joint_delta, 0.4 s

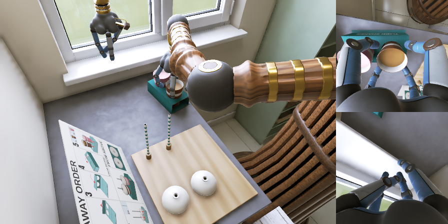R joints 40 96 -108 65 103 -76 9, 843 -377 1069, 0 0 -100, 97 24 0, 0, tips 0 27 160, 32 5 189, -1 35 190, -32 3 189. L joints -5 77 -96 84 77 -84 79, 557 -244 961, 1 2 -100, -98 20 0, 99, tips 0 59 179, 59 0 178, 0 -59 179, -59 0 179. Torso joints 433. Base. Camera 630 488 1585, -4 -67 -74, -100 5 1

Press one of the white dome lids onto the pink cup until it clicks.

Rt500501499i500500500m500498499r500500501 L503518516515516480506501t500500500i500500500m500500500r500500500
